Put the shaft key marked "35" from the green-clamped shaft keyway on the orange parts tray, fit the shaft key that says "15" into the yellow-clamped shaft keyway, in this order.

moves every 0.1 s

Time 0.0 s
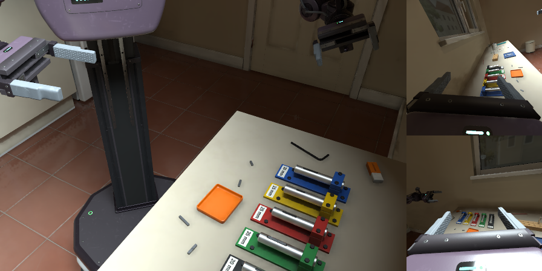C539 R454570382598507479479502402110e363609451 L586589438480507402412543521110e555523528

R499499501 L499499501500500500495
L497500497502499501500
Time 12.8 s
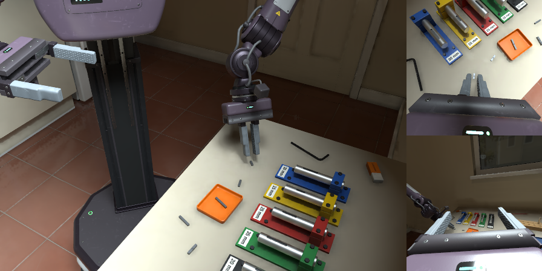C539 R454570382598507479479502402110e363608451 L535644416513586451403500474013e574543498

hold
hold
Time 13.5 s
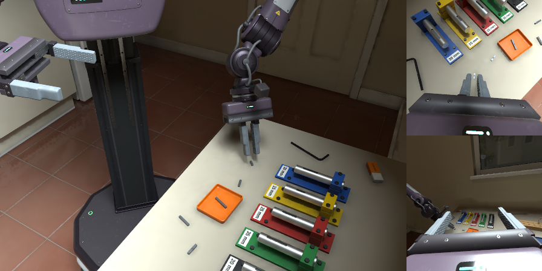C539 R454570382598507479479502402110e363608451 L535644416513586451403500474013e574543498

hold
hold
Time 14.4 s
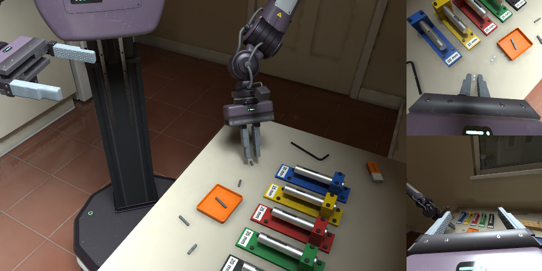C539 R454570382598507479479502402110e363608451 L535646414511587451402500479013e574543496

L500508496500504500500
L499506499
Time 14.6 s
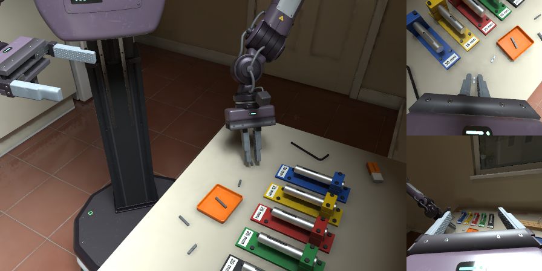C539 R454570382598507479479502402110e363608451 L535648413509587451402500482013e575543494

L499504501
hold
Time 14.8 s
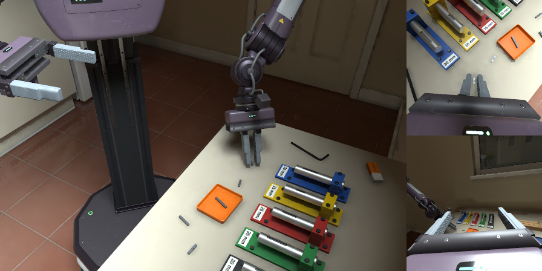C539 R454570382598507479479502402110e363608451 L535649413509587451402500482013e575544493

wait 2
L499500501500500500486
hold
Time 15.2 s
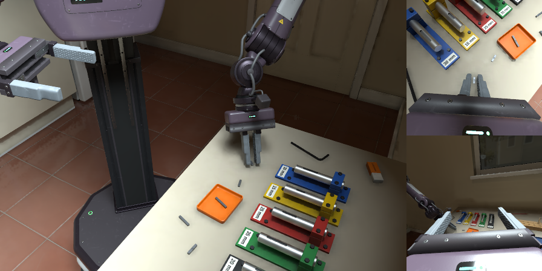C539 R454570382598507479479502402110e363608451 L535649413509587451402500482013e575544493

hold
hold
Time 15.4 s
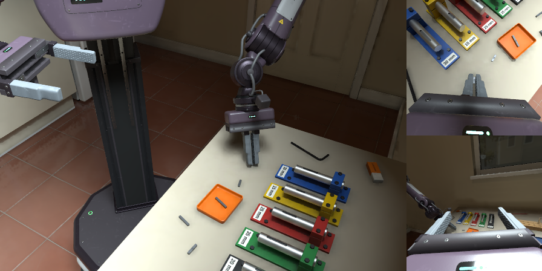C539 R454570382598507479479502402110e363608451 L535649413509587451402500482004e575544493

hold
L499499500
hold
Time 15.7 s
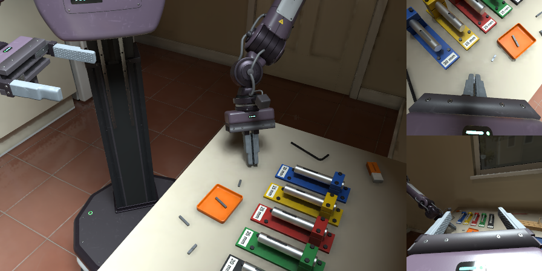C539 R454570382598507479479502402110e363608451 L535649413509587451402500482003e575544493

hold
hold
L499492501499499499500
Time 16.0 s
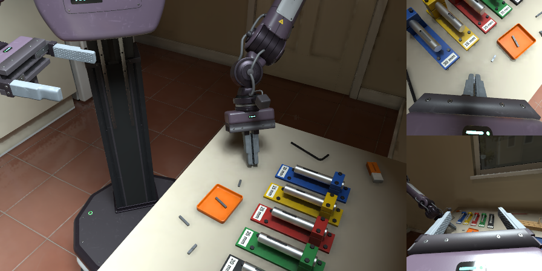C539 R454570382598507479479502402110e363608451 L535649413509587451402500482003e575544493

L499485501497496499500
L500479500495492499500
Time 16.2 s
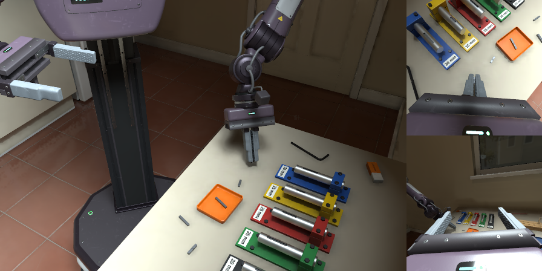C539 R454570382598507479479502402110e363608451 L535646413511586450402500479004e574543496

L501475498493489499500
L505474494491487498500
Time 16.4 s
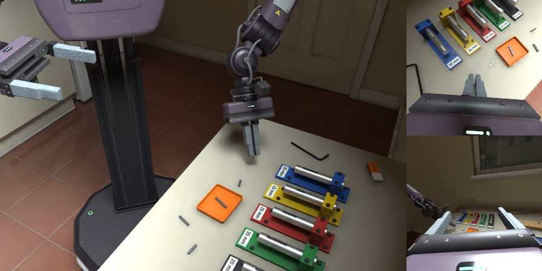C539 R454570382598507479479502402110e363608451 L535640413516583447404500471004e574543499

L509477489490486498500
L513483482490485499500
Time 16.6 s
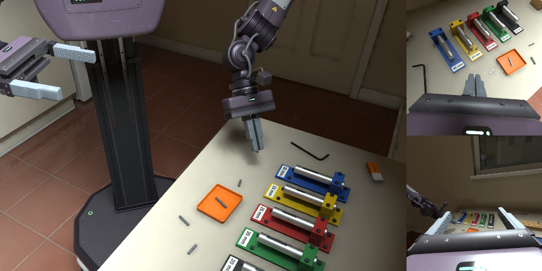C539 R454570382598507479479502402110e363608451 L537635410523579443408498461004e573542500

L517490477491485500500
L520495474494485501500
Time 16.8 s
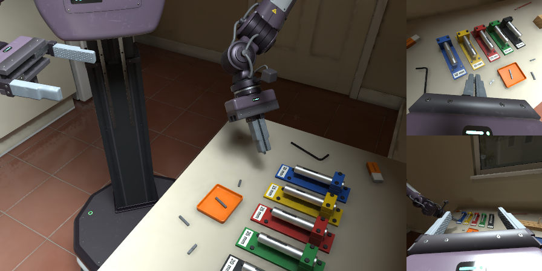C539 R454570382598507479479502402110e363609451 L541633405529575440413495451003e574543496

L520498474497484501500
L517500478501486502500e505504460
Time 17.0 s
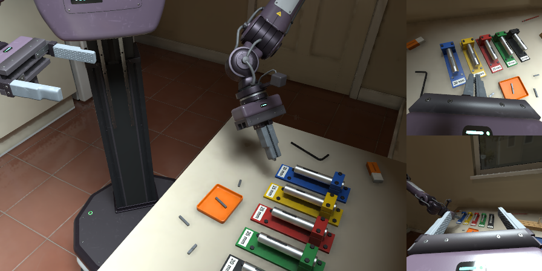C539 R454570382598507479479502402110e363608451 L546633399535574442419493441003e576544488

L514499482503488502500e502505459
L515499485504487502500
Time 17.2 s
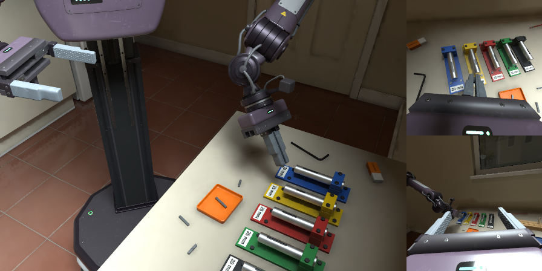C539 R454570382598507479479502402110e363609451 L549633394539575447425493434003e576545480

L517500482506486502500
L517501480507485502500
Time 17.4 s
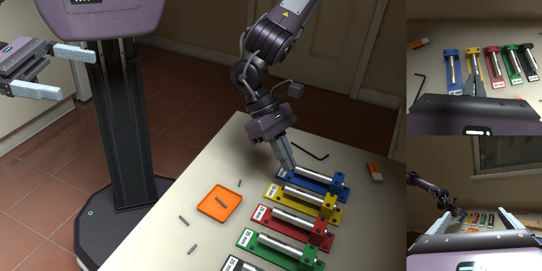C539 R454570382598507479479502402110e363609451 L553633390543578454432494427003e576546470

L516503481507484501500
L513505485506486501500
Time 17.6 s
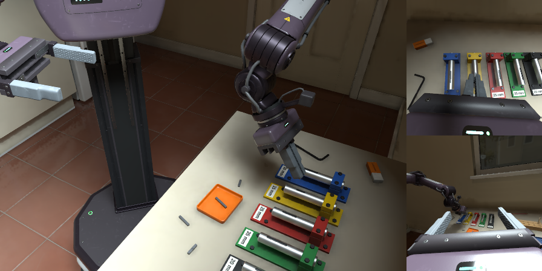C539 R454570382598507479479502402110e363609451 L557634386547580463441497419003e574547460

L507507491504490500500
L503507497502495500500
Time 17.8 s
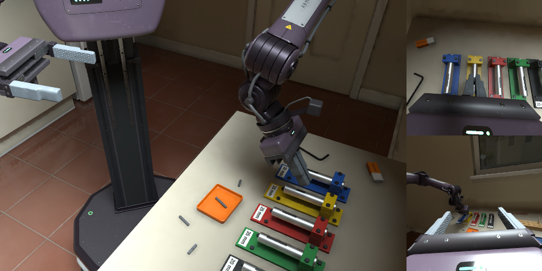C539 R454570382598507479479502402110e363609451 L559635383549582470448500414003e572548454

L500504500501498500500
hold
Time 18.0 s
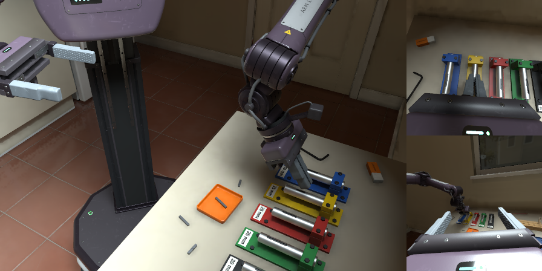C539 R454570382598507479479502402110e363609451 L559636383550582471450500414003e571549452

hold
hold
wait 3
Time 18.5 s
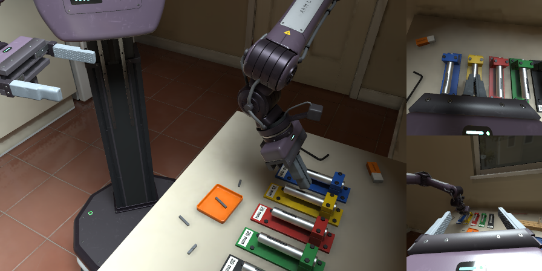C539 R454570382598507479479502402110e363609451 L559636383550582472450501414003e571549452

L500501501498500498500
L499504501497500497500
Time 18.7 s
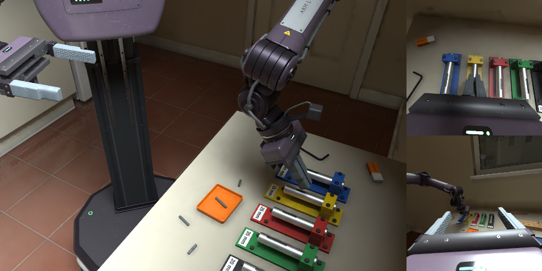C539 R454570382598507479479502402110e363609451 L559637383551581471450500414003e571549452

L499505501
L499505500
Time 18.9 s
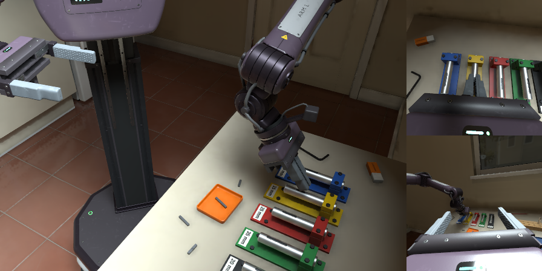C539 R454570382598507479479502402110e363609451 L559638383552580469450500414003e571550452

L500504501
L499503501
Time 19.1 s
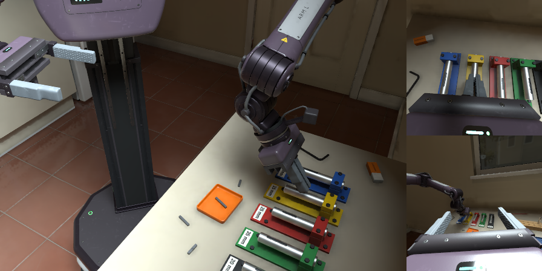C539 R454570382598507479479502402110e363609451 L559639383552580470450500414003e571550452

hold
L499501500
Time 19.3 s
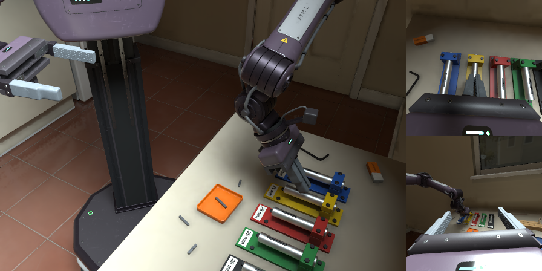C539 R454570382598507479479502402110e363609451 L559639383552580469450500414003e571551452

L498501499
hold
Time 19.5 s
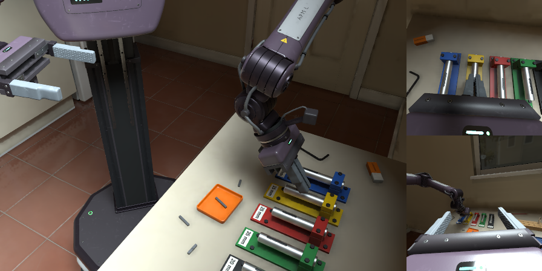C539 R454570382598507479479502402110e363609451 L559639383552580470450500414003e571551451

L498501498
hold
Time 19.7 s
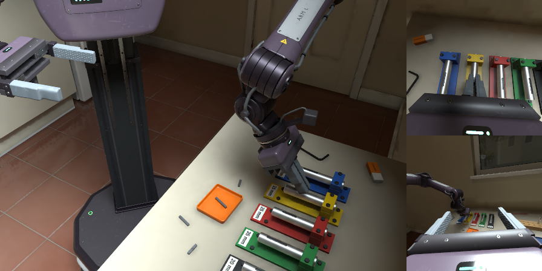C539 R454570382598507479479502402110e363609451 L558640382552580470450500414003e570551451

hold
L499500499
L499500500
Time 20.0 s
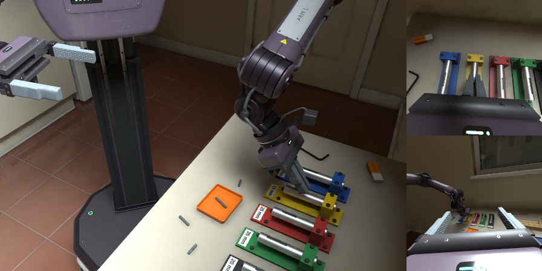C539 R454570382598507479479502402110e363609451 L558640382552580470450500414003e570551451

L499500502
L498501502500500501500
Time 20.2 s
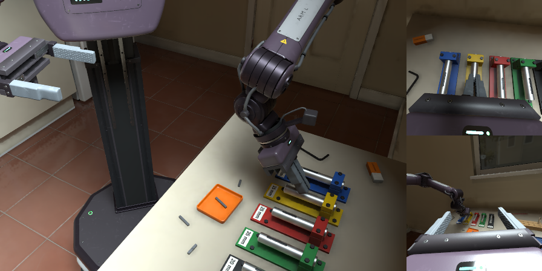C539 R454570382598507479479502402110e363609451 L558640382552580469450500414003e571551451

L497501502501500502500
L496500502502500503500
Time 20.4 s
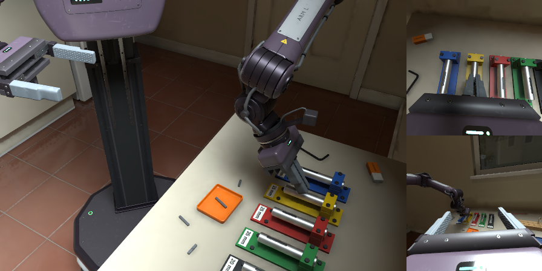C539 R454570382598507479479502402110e363609451 L558640383551581470450500414003e571551451

L496500502502500504500
L498501501502500505500
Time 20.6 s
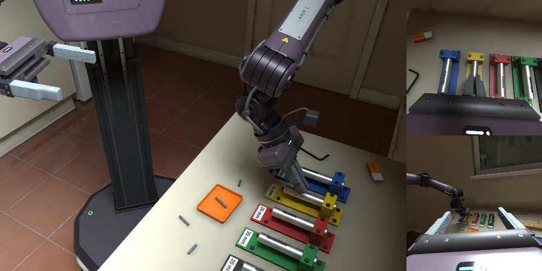C539 R454570382598507479479502402110e363609451 L558640383549582472450500413003e571551452

L499501500502500505500
L500501500502500504500
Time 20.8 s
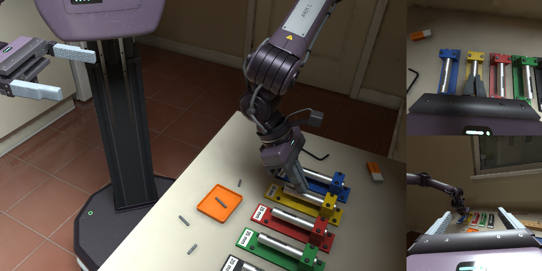C539 R454570382598507479479502402110e363609451 L558640383546585473450499413003e571550453

L501502500502500503500
hold
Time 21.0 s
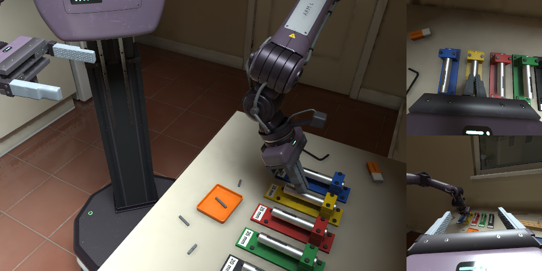C539 R454570382598507479479502402110e363609451 L558640383544586474450500413003e571550453

hold
hold
L501502500500500500510
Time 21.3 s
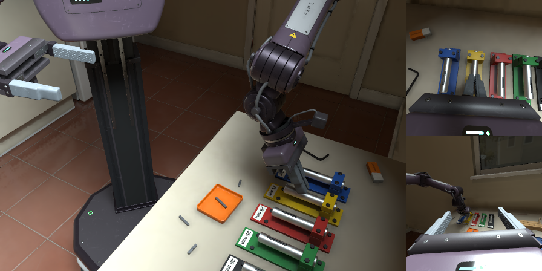C539 R454570382598507479479502402110e363609451 L558640383544586475450500413003e571550453

L501502500500500500508
hold
L500502500
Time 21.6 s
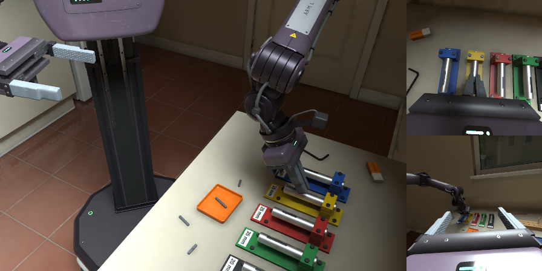C539 R454570382598507479479502402110e363609451 L558640383544586474450500413009e571550453

hold
hold
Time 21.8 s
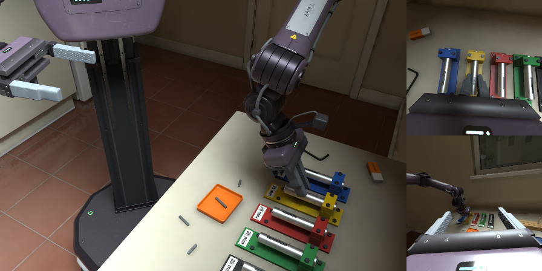C539 R454570382598507479479502402110e363609451 L558641383544586475450500413013e571550453

L499498501
L499495501
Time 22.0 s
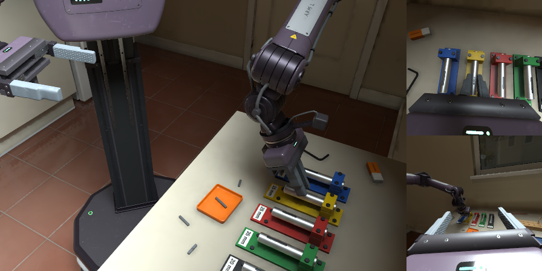C539 R454570382598507479479502402110e363609451 L558640383544586475450500413012e571550453

L500493501
L502494500
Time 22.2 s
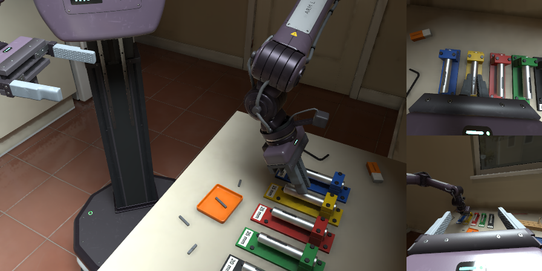C539 R454570382598507479479502402110e363609451 L558639383544586475450500413011e572549453

L502496500
hold
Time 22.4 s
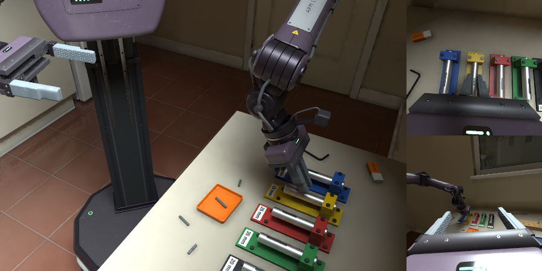C539 R454570382598507479479502402110e363609451 L559639382544586475450500413011e572549454

hold
L499499500500500500488
hold
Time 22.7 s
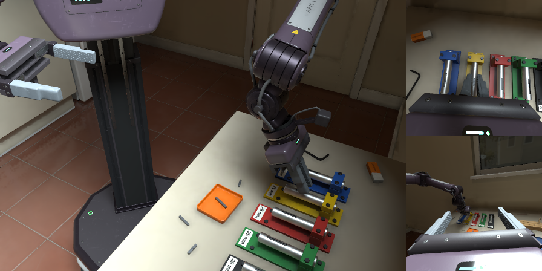C539 R454570382598507479479502402110e363609451 L559639382544586475450500413011e572549454

hold
hold
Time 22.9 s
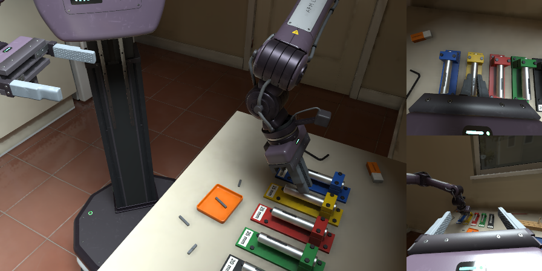C539 R454570382598507479479502402110e363609451 L559638382544586475450500413005e572549453

hold
hold
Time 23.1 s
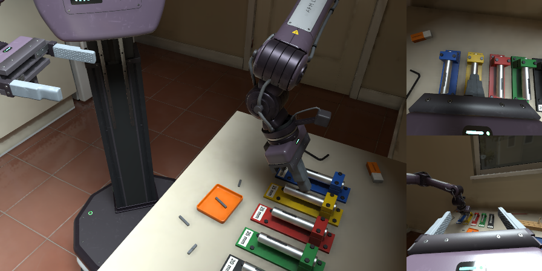C539 R454570382598507479479502402110e363609451 L559638382544586475450500413000e572549453

hold
L500501501
L500503501
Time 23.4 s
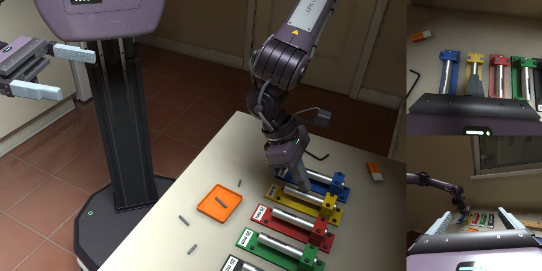C539 R454570382598507479479502402110e363609451 L559639382543586475450500413000e572549454

L499504501
L499504501
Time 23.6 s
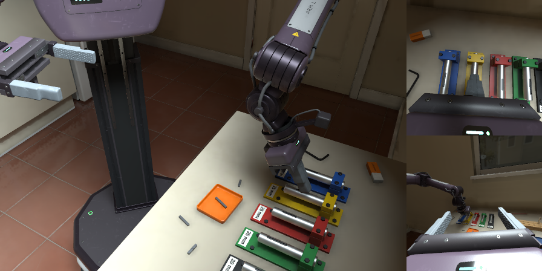C539 R454570382598507479479502402110e363609451 L559640382544586475450500413000e572550453

hold
hold
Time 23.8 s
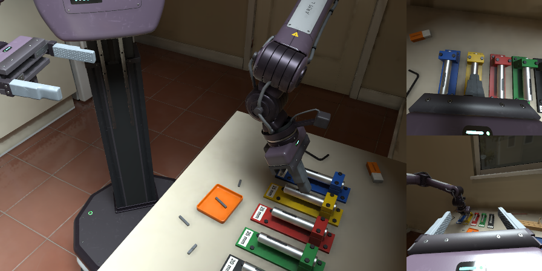C539 R454570382598507479479502402110e363609451 L559640382544586474450500413000e572550453

hold
L499495501500501501510
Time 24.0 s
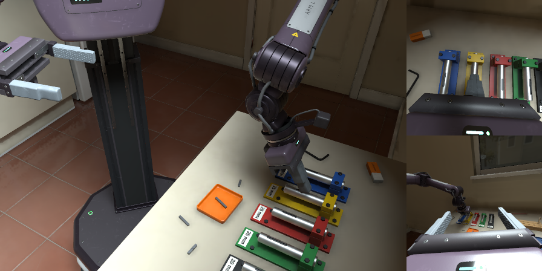C539 R454570382598507479479502402110e363609451 L559639382544586474450500413000e572550453

L499486502498501501540
L497474505494501501540
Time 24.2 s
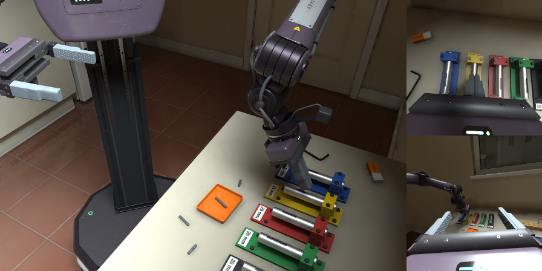C539 R454570382598507479479502402110e363609451 L559636382543586472449497414007e572549455

L494467509489503502540
L490466517486504502540
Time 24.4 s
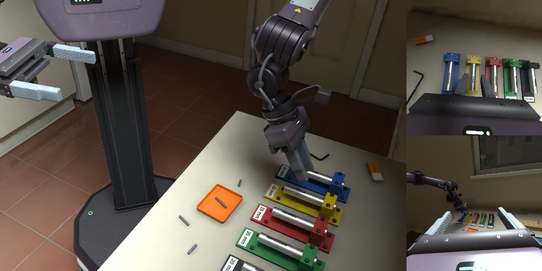C539 R454570382598507480479502402110e363609451 L557628385540584463447488416036e575546463

L486468524486504503540
L484473525486503503540
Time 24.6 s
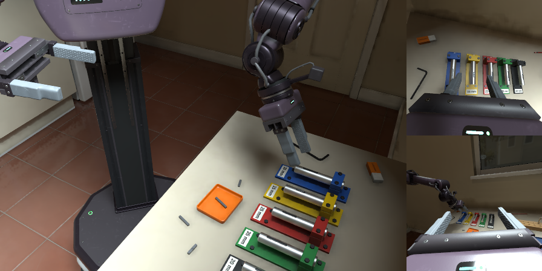C539 R454570382598507480479502402110e363609452 L554621391537580453445478419065e576544475

L485479523488503502540
L488486518491503501538
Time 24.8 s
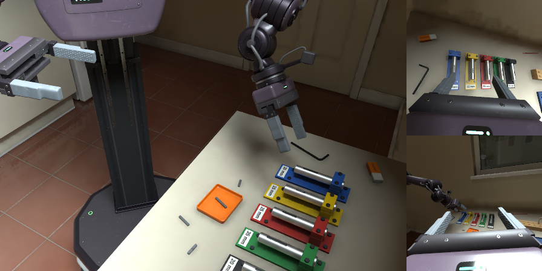C539 R454570382598507480479502402110e363609451 L551617395535576446444471423094e576542487

L492491511494502501500
L496495505
